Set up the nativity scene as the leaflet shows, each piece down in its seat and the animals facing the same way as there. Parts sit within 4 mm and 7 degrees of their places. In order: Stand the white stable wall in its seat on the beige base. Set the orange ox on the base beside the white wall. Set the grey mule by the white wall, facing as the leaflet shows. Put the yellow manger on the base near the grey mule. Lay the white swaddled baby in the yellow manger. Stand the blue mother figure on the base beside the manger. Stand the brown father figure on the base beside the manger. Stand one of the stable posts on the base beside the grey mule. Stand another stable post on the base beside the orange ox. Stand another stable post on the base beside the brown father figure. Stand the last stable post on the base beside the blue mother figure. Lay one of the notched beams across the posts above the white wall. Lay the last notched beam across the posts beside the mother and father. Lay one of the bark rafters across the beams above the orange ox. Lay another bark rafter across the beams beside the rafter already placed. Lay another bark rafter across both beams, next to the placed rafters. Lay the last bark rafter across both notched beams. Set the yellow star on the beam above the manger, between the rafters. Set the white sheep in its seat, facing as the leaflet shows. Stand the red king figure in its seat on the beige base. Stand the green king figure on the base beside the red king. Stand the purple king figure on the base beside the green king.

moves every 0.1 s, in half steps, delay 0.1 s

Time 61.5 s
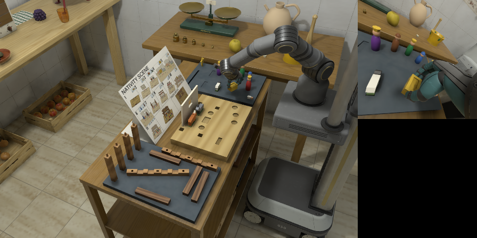C542 R558741585485597520581501559041t513512605i518565605m504566606e595647525

R432490398500476500500
R430494397500476500500
R430496397500476500500
R429498399500478500500
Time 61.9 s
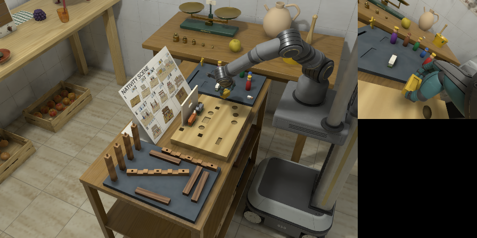C542 R546740567482597518571500570041t513512605i518565605m504566606e597648519

R429498399500478500500
R429500399500478500500
R431500400499476502500
R432502398499474502500
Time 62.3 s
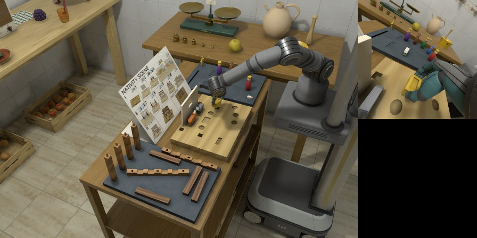C542 R534739549480597516561499579041t513512605i518565605m504566606e595653513

R437506407499472502500
R446514420499472502500
R462520446499478502500
R480522472
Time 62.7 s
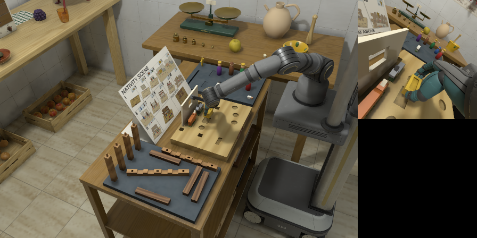C542 R523741534478597513548500588041t513512605i518565605m504566606e593660509

R493516492500494500500
hold
hold
hold
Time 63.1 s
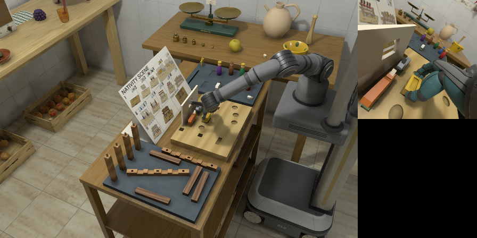C542 R521744531477597512544500590041t513512605i518565605m504566606e592663508

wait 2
R501502503498502499500
R501506503496506498500
R501508503497508496500
R501510503
R501510503499504497500
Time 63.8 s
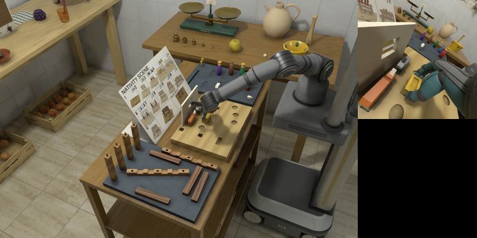C542 R521745531478597511547501588041t513512605i518565605m504566606e591664509

R499510502
R499512502
R501512503
hold
